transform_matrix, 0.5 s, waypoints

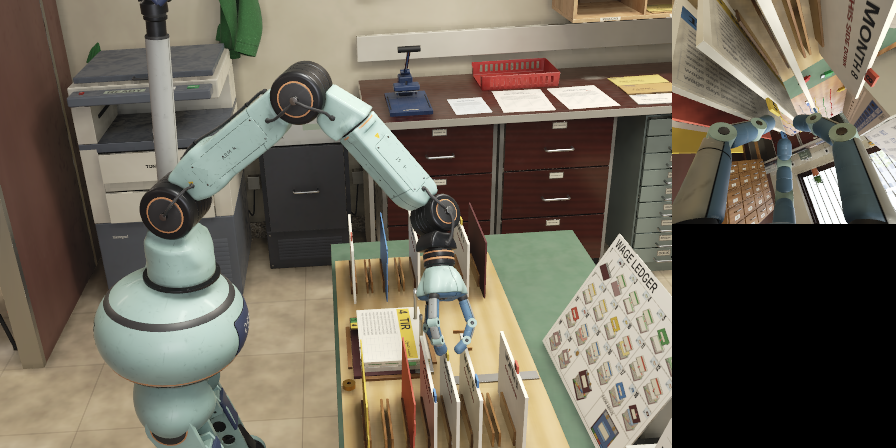R 513 -300 196, -1 -64 -77, 49 -67 56, 25, tips 0 -20 146, 18 10 147, -18 11 146. Base. Camera 309 -1528 1058, 1 90 -44, 100 -4 -5
matrix: 0.873 0.487 -0.008 0.513 0.369 -0.672 -0.642 -0.300 -0.318 0.557 -0.767 0.196; gripper: 0.025; thumb: 0.000 -0.020 0.146; index: 0.018 0.010 0.147; middle: -0.018 0.011 0.146
base: 0.000 0.000 0.000

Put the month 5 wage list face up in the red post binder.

matrix: 0.873 0.488 -0.003 0.512 0.372 -0.670 -0.642 -0.299 -0.316 0.559 -0.766 0.175
